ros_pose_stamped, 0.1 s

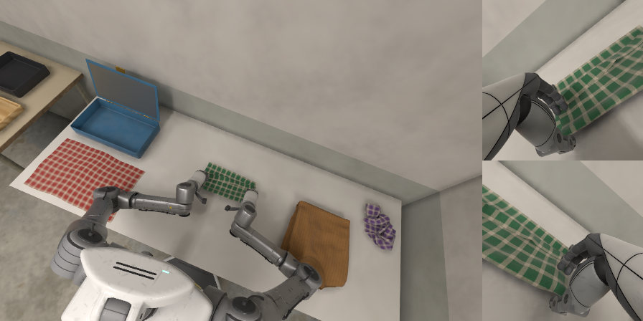R 564 -148 834, 12 0 -99, 99 0 12, 47, tips 13 19 134, 25 83 135, 7 83 136, -11 83 131. L 553 98 834, 12 0 -99, -99 0 -12, 45, tips 14 -20 134, 25 -81 135, 7 -81 135, -12 -82 132. Base. Camera 142 -114 1982, 48 6 -87, 36 -92 14
right_pose: {position: {x: 0.5643, y: -0.1476, z: 0.8339}, orientation: {x: 0.707, y: 0.705, z: 0.042, w: 0.041}}
right_gripper: {position: 0.0469}
right_thumb: {thumb_x: 0.0135, thumb_y: 0.0195, thumb_z: 0.1341}
right_index: {index_x: 0.0249, index_y: 0.0826, index_z: 0.1354}
right_middle: {middle_x: 0.0067, middle_y: 0.0826, middle_z: 0.1355}
right_ring: {ring_x: -0.0113, ring_y: 0.0829, ring_z: 0.1314}
left_pose: {position: {x: 0.5529, y: 0.0978, z: 0.8344}, orientation: {x: -0.707, y: 0.704, z: -0.041, w: 0.043}}
left_gripper: {position: 0.0446}
left_thumb: {thumb_x: 0.0136, thumb_y: -0.0204, thumb_z: 0.1340}
left_index: {index_x: 0.0247, index_y: -0.0811, index_z: 0.1354}
left_middle: {middle_x: 0.0066, middle_y: -0.0813, middle_z: 0.1354}
left_ring: {ring_x: -0.0118, ring_y: -0.0819, ring_z: 0.1315}
base: {forward: 0.0000, left: 0.0000, turn_left: 0.000}

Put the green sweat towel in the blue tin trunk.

right_pose: {position: {x: 0.5651, y: -0.1477, z: 0.8265}, orientation: {x: 0.706, y: 0.705, z: 0.043, w: 0.041}}
right_gripper: {position: 0.0473}
right_thumb: {thumb_x: 0.0136, thumb_y: 0.0193, thumb_z: 0.1341}
right_index: {index_x: 0.0249, index_y: 0.0828, index_z: 0.1354}
right_middle: {middle_x: 0.0067, middle_y: 0.0820, middle_z: 0.1355}
right_ring: {ring_x: -0.0113, ring_y: 0.0826, ring_z: 0.1314}
left_pose: {position: {x: 0.5537, y: 0.0976, z: 0.8263}, orientation: {x: -0.707, y: 0.704, z: -0.042, w: 0.043}}
left_gripper: {position: 0.0448}
left_thumb: {thumb_x: 0.0138, thumb_y: -0.0205, thumb_z: 0.1341}
left_index: {index_x: 0.0247, index_y: -0.0812, index_z: 0.1354}
left_middle: {middle_x: 0.0065, middle_y: -0.0809, middle_z: 0.1354}
left_ring: {ring_x: -0.0117, ring_y: -0.0816, ring_z: 0.1315}
